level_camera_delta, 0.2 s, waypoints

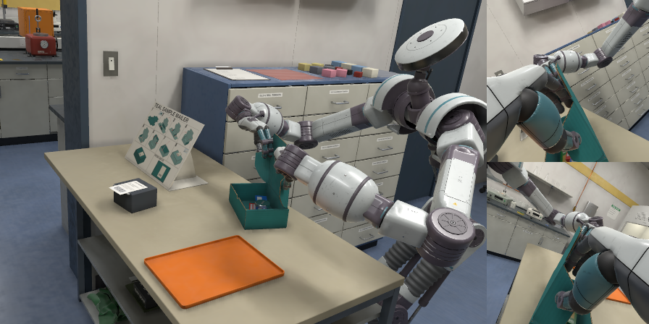R 135 562 1691, 30 85 -43, 26 -50 -83, 41, tips 23 27 153, 30 87 154, 6 90 154. L 191 561 1468, 5 86 52, 19 50 -85, 48, tips 22 -22 154, 34 -91 154, 9 -91 155. Base. Camera 759, 3 33 94, 100 -9 0

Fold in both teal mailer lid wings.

R500496471494496497505t498498500i500504500m500502500 L486497527507505500484t498494499i500500500m500500500 B500500500
